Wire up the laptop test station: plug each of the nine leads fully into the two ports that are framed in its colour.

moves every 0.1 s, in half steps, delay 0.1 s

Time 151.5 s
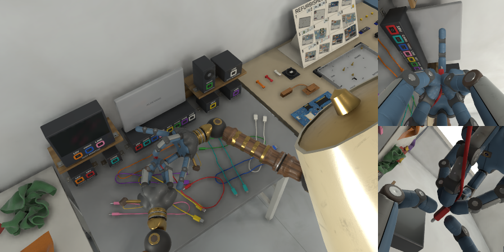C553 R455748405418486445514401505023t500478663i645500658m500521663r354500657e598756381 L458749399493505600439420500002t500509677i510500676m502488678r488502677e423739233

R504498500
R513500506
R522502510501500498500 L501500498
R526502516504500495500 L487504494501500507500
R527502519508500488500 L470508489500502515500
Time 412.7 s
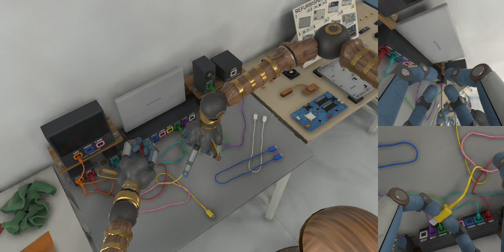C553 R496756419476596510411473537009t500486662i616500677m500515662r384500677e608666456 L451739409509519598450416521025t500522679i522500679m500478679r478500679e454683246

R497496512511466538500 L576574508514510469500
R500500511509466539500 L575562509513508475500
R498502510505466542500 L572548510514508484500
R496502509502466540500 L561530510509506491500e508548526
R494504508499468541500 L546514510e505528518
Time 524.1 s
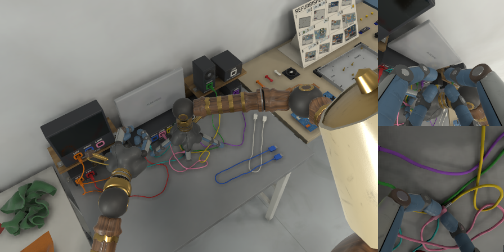C553 R483793440500600500511500401005t500487663i646500658m500512663r354500657e586704426 L441721412505525597470408525025t500522679i522500678m500478679r478500679e427736245

Ri490500508r508500506
Ri493500505r509500507
R502500501i497500502r508500506
Ri498500501r508500506
Ri497500502r508500505
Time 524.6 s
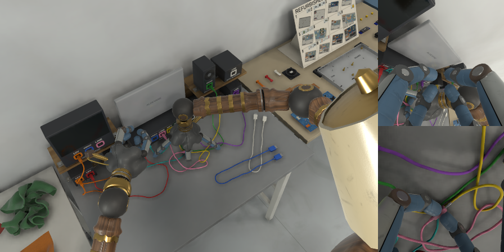C553 R483794440500600500511500401004t500488663i631500670m500511663r364500666e585704426 L441721412505525597470408525025t500522679i522500678m500478679r478500679e427736245

Ri495500503r508500505
R503496499r507500504
R503488499r507500504
R503482499i496500502r507500504
R503478499
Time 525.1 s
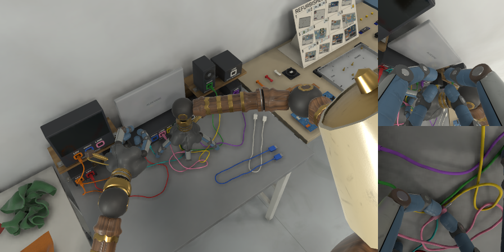C553 R483792440500600500511500401004t500487663i626500673m500511663r376500673e585703427 L441721412505525597470408525025t500522679i522500678m500478679r478500679e427736245

R503476499i497500502r504500502
R503478499i496500502
R503474499
R503462499i499500500r502500501
R503460499i499500500
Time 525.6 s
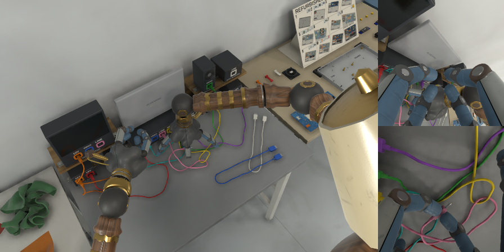C553 R483787440500600500511500401004t500487663i621500675m500511663r381500676e586700428 L441721412505525597470408525025t500522679i522500678m500478679r478500679e427736245

R503468499i498500501
R503482499
R501492498i497500501r501500500
hold
hold
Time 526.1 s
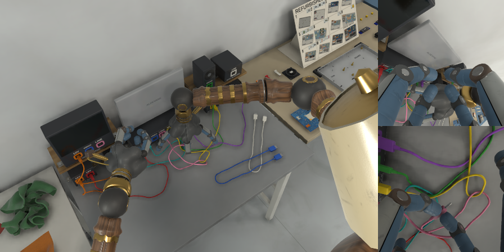C553 R483780440500600500511500401004t500487663i618500676m500511663r382500677e587697429 L441721412505525597470408525025t500522679i522500678m500478679r478500679e427736245

Ri499500500r502500500
R513494501
R532486501
R556472501
R576458501
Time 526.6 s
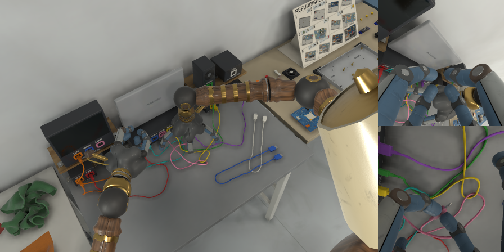C553 R488778440500600500511500401004t500487663i616500677m500511663r385500677e590697430 L441721412505525597470408525025t500522679i522500678m500478679r478500679e427736245

R583448500500490500500
R583440496500476500500
R577432495498464499500
R566430495498456499500
R553432495498456499500e543466506
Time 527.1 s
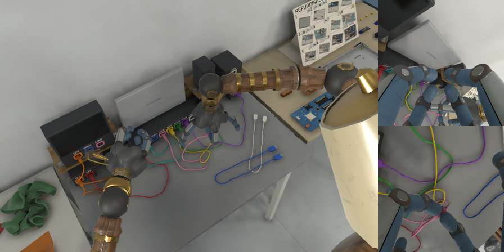C553 R509762440499600501531501405004t500487663i616500677m500511663r385500677e612689434 L442721412505525597470408525025t500522679i522500678m500478679r478500679e427736245

R540438494499462497500e529470504
R527444494499472497500
R514450498498484499500
R508466497
R503484497498498499500
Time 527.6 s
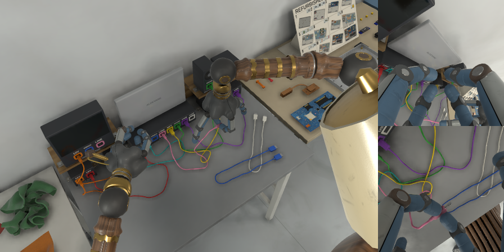C553 R517747439499600501555501417004t500487663i616500677m500511663r385500677e621680436 L442721412505525597470408525025t500522679i522500678m500478679r478500679e427736245

hold
hold
hold
R491498491500494500500 L513510499502500495500
R478498486500484500500t500510493i502500499m500486490r498500499 L524522500506500487500
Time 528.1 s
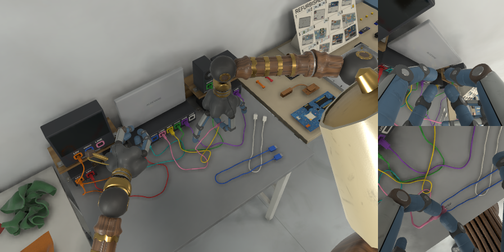C553 R517746439500600500556500417004t500487663i616500677m500511663r385500677e621679436 L442721412505525597469408525025t500522679i522500678m500478679r478500679e427736245

R476500485500472500500t500513490i501500500m500482486r498500500 L534534502509502480500
R480500487500462500500r499500500 L540542503512502473500
R480498487502454501500i499500501 L553550504513502466500
R479498488505450504500 L563556506514504465500e563554496
R484500491509452515500 L569558507514504465500
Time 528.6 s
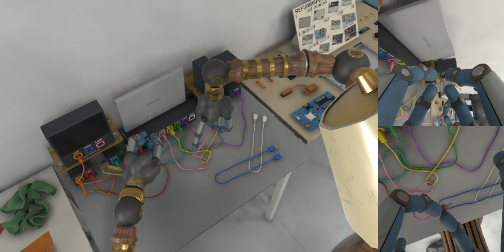C553 R510746435499600501581501441003t500489663i617500677m500511663r383500677e615678436 L453733413512512599447417517025t500522679i522500678m500478679r478500679e440748243

R489502491513458525500 L571558508514504465500
R493502490516464533500 L574554511513506466500
R494502493515466540500 L576550512512508468500
R494502495513468543500t500511491m500481484r501500500 L573542513510508474500
R494502495511470544500 L569530513506506481500
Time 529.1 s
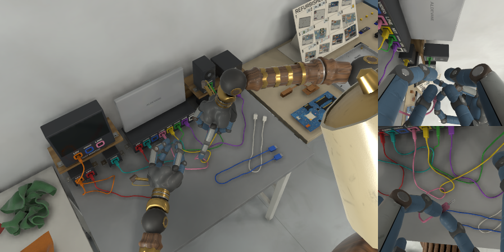C553 R506747434470595508592531477003t500489663i616500677m500511663r384500677e628683434 L473747417518495598424436510025t500522679i522500678m500478679r478500679e451757243

R494502495508470545500 L557516510502502490500
R494502495506468545500 L542504508
R494502495504468546500 L524498504500500500500
R491504496499468546500e555586441
R488506497497470545500e537588442
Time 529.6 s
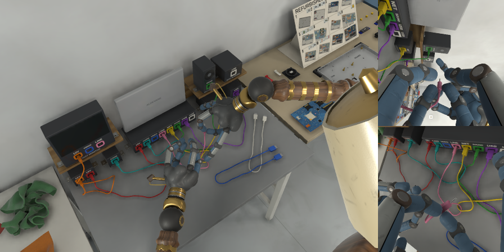C553 R502747432433574498574567507003t500489663i616500677m500511663r385500677e650702423 L485750420519491598420441510025t500522679i522500678m500478679r478500679e459762247

R487506499495474546500e522590442
R488506497492478547500e507600435
R488504497491482549500e488614424
R486504496492490547500
R484506493492496542500
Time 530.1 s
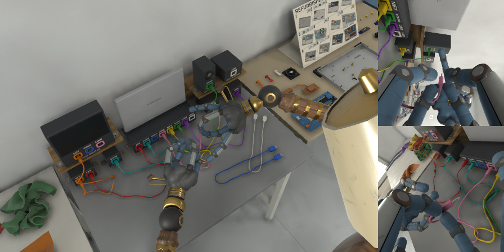C553 R498747431410538478536592514003t500489663i616500677m500511663r385500677e656728406 L485750420519492598420441510025t500522679i522500678m500478679r478500679e459762247

R480506491494498532500 L508498501502506501500
R476506489495498520500 L519496506503514499500
R482504492 L525494509503512499500
R494502495499500502500 L524492506
L521494503
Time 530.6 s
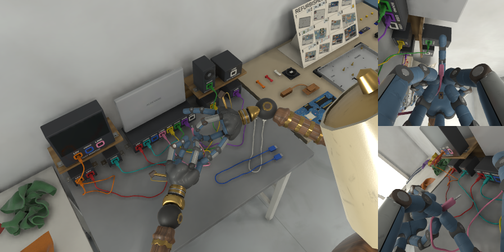C553 R492749430405518475516598510003t500489663i616500677m500511663r385500677e648746392 L489750422526490596421441515025t500522679i522500678m500478679r478500679e449757251

L515494500
R501498498 L507496499
hold
L501500498
hold
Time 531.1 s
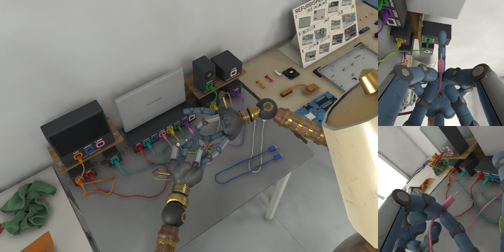C553 R493749430405517475516598510003t500489663i616500677m500511663r385500677e648747392 L492749422526490596421441515025t500522679i522500678m500478679r478500679e453759252

hold
hold
L499498497
R497496497 L498498495
hold
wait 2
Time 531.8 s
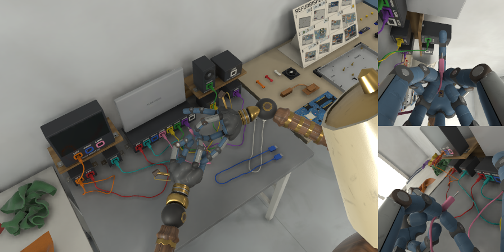C553 R492748429405518475516598510003t500489663i616500677m500511663r385500677e647746392 L491749422526490596421441515025t500522679i522500678m500478679r478500679e453759252

L501500498499494502500
L502500501500486504500
L504496502500482504500
L502496501500480504500
L501498503500480504500e607536502
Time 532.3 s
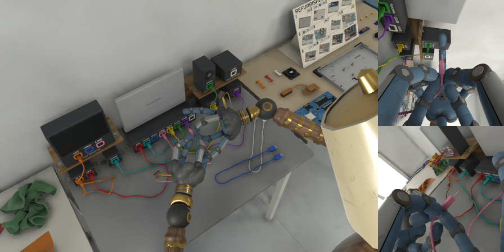C553 R493748429405518475516598510003t500489663i616500677m500511663r385500677e647746392 L491749422516491598421439507025t500522679i522500678m500478679r478500679e476770250

L501498503500484504500
R499500497 L500498500499490502500
hold
L499498497
Lt500497500i498500500m500503500r503500500
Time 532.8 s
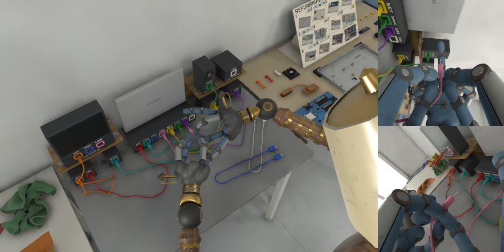C553 R493748429405517475516598510003t500489664i616500677m500511663r385500677e647747392 L491749423506491599423437499025t500522679i522500678m500478679r478500679e488773250

Lt500492500i492500500m500508500r505500500
Lt500495500i490500500m500505500r505500500
Lt500495500i495500500m500506500r506500500
Lt500496500i496500500m500505500r506500500
Lt500498499i497500499m500503499r504500498
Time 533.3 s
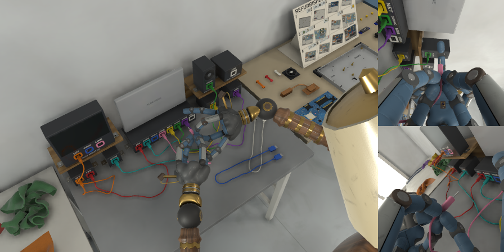C553 R493748430405518475516598510003t500489664i616500677m500511663r385500677e647747392 L491749423506491599423437499011t500515679i514500679m500484679r483500680e488773250

Lt500493496i488500494m500511494r511500494
Lt500498499i496500498m500505498r504500498
Lt500492496i489500493m500512493r512500494
Rt500511491m500481483 Lt500486492i480500487m500521487r521500487
Lt500484490i476500484m500525483r524500484
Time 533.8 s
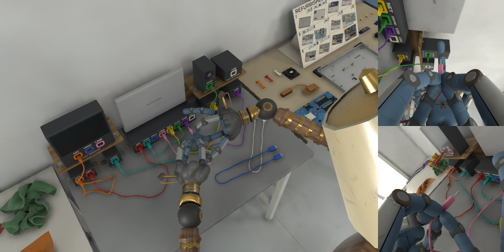C553 R493748429405517475516598510003t500489664i616500677m500511663r385500677e647747392 L491749423506491599423437499003t500511678i511500678m500489678r488500678e488773250

Li478500485m500523484r523500485
Lt500486492i479500486m500522486r522500486
L502498496t500487492r521500486
L503498497i480500487m499521486r520500487
L503498497t500502501i502500501m499499501r498500501
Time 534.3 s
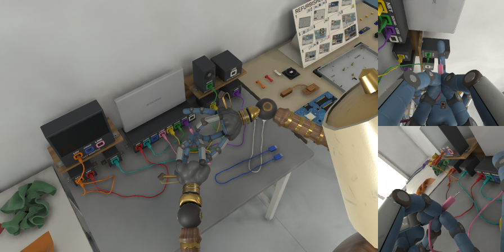C553 R493748429405518475516598510003t500489664i616500677m500511663r385500677e647747392 L491749423506491599423437499001t500510677i510500677m501490678r489501677e488773250

L503498497t500497498i494500497m499506496r506499497e492498503
Lt500491495i487500492m500514492r514499492
Rt500509493m500485488 Lt500488493i483500489m500518489r518500489
Rt500503498m500495497 Lr517499490
Rt500499500m500501500 Lt500490494i484500490m499516490r516499490
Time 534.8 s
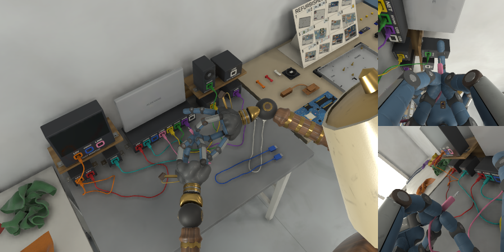C553 R493748429405518475516598510003t500488664i616500677m500511663r385500677e648747392 L492749423506491599423437499002t500511678i510500677m501490678r489501678e487773251

Rm500502500 Li485500491r515499491
Rt500497500m500503500 Lm499515491
Rt500497500m500503500
Rt500494499i507500497m500506500r493500497 Li486500491r514499491
Rt500493499i517500491m500507500r481500490 Lt500491494
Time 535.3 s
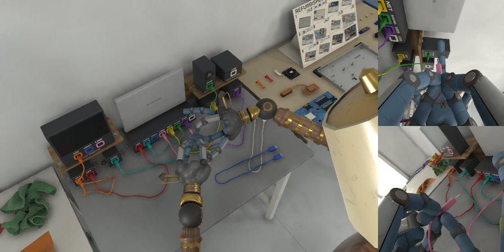C553 R493748429405517475516598510009t500485664i616500677m500514663r385500677e647746392 L492749423506491599423437499002t500511678i510500677m501489678r489501678e487773250

Ri521500487r482500490 Lt500491495i486500492
Ri519500487r484500490
Ri512500491r487500491 Lt500489494i484500490m500517490r516499490
Ri509500493m500501500r487500490
Rr487499489 Lt500501501i502500501m499498501r499499501
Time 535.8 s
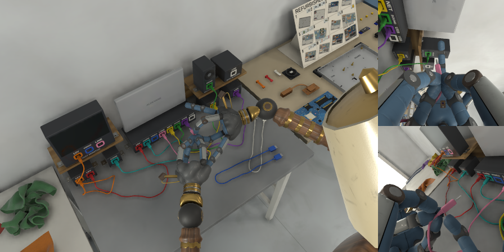C553 R493748430405518475516598510022t500479663i642500661m500520663r360501663e647746392 L492749423506492599422437499001t500511678i510500677m500490678r489501678e487773250

Ri503500497r488498489 Lr498499502
Ri502500498r491498491 Li501500501m499498501
R499498497500500500500
Ri504500496 Lr501500500
Rr497499497 Lm500501500r501500499
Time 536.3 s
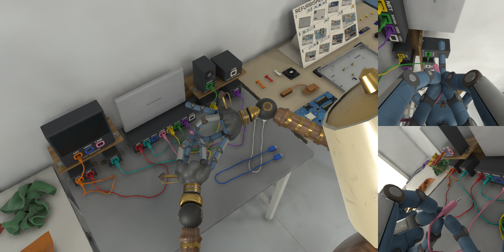C553 R493748429405517475515598510022t500479663i643500660m500521663r353500657e647747392 L492749423506492599422437500006t500512679i513500679m500487679r487500680e487773250

Rr498499497
R498500499496496498500i504500496 Lr501500499
R497502503490488498500
R494502504484482497500r498500498
R493502506482480496500
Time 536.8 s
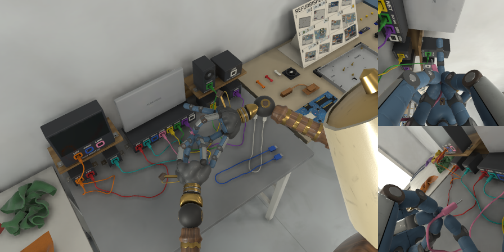C553 R492749430408517466516599504022t500479663i643500660m500521663r356499659e643744396 L492749423506492599422437499006t500513679i513500679m500487680r487500679e487773250

R491502505483480494500r498501498
R491502505483480494500 Lm500501499
R491502505482482496500r496500496
R493504506484482497500
R493504506484480497500
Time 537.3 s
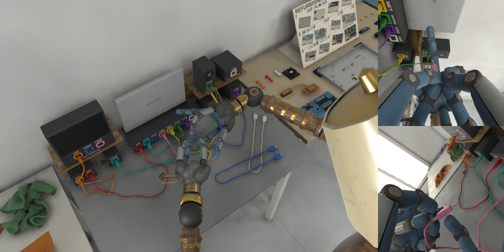C553 R490750431416513448520598492022t500479663i643500660m500521663r357500660e635740404 L492749423506491599423437499006t500513679i513500679m500487679r487500679e487773250

R491502505482480496500
R492502503486484496500
hold
hold
Rt500502500i503500497m500498500r497500497
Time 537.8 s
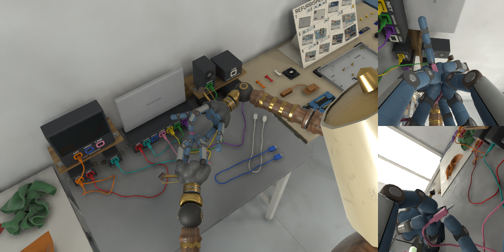C553 R489751432424509436524596484022t500479663i643500660m500521663r357500660e624735411 L492749423506491599422437499006t500513679i513500679m500487679r487500679e487773250

Rt500505500m500495500
Rt500505500
Rt500505500m500495500
Rt500505500m500495500
Rt500505500m500495500
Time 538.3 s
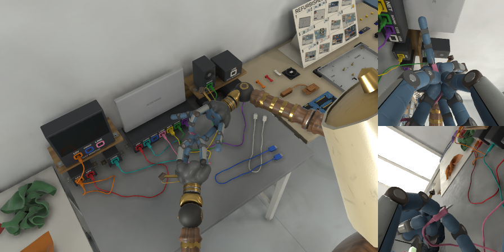C553 R489751432423509436524596484009t500486663i642500661m500515663r357500661e624735411 L492749423506491599423437499006t500513679i513500679m500487679r487500679e487773250

Rt500505500m500495500
Rt500502498i503500497m500497497r497500497
Rt500506494i500500499m500490491r500501500
Rt500509491i497500503m500484486r504500503
Rt500510491i494500505m500483486r507500505
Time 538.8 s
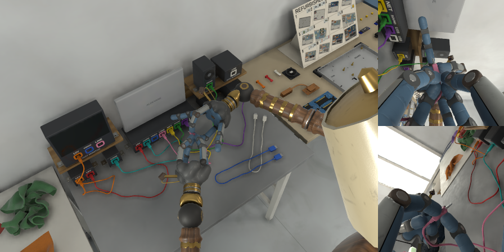C553 R489751432423509436524596484005t500488662i640500663m500513662r359500662e624735411 L492749423506491599423437499006t500513679i513500679m500487679r487500679e487773250

Rt500510492i494500505m500483487r507500505
Ri493500505r504500503
Ri494500504r501500500
Ri496500503r499500499
Ri495500503r499500499
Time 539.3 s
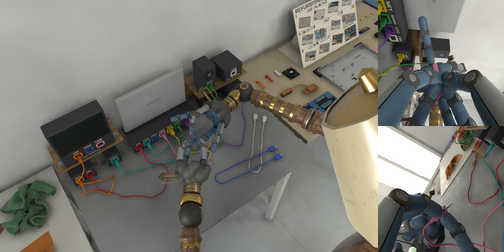C553 R489751432423509436524596484004t500489661i631500670m500512662r374500673e624735411 L492749423506491599423437499006t500513679i513500679m500487679r487500679e487773250

hold
Rt500510493i498500501
Ri497500501
hold
Rt500509493i496500502m500483486
Ri494500503
hold
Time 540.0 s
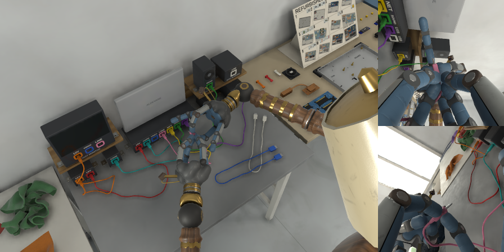C553 R489751432423509436524596484004t500489662i623500674m500512662r375500674e624735411 L492749423506491599423437499006t500513679i513500679m500487679r487500679e487773250

hold
Ri497500501
hold
Ri497500501
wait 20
Rt500509494m500482485
hold
hold
Rt500508494m500484487
Rt500504497m500492494r498500499
Rt500499500m500500501r499500500
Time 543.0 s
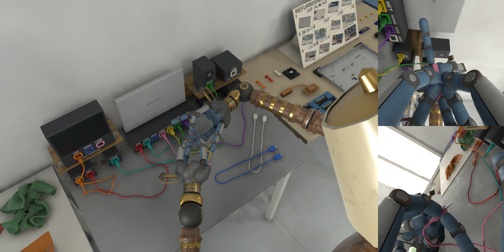C553 R489751432423509436524596484004t500489662i616500677m500512662r376500674e624735411 L492749423506491599423437499006t500513679i513500679m500487679r487500679e487773250

Rm500501500
Rt500498500m500502500
Rt500498499m500502499r501500501
Rt500496499i504500498m500504499r499500499
Rt500494500i516500492m500506500r488500492
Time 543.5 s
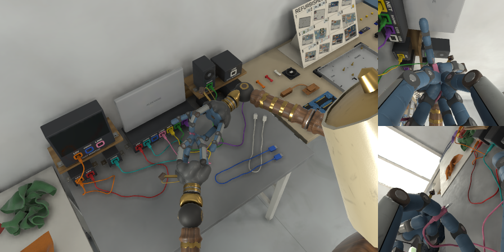C553 R489751432423509436524596484010t500486662i616500677m500515663r375500674e624735411 L492749423506491599423437499006t500513679i513500679m500487679r487500679e487773250

Ri520500488m500504500
Ri519500488r488500491
Ri515500489r492500494
Ri511500492
Rr494500495
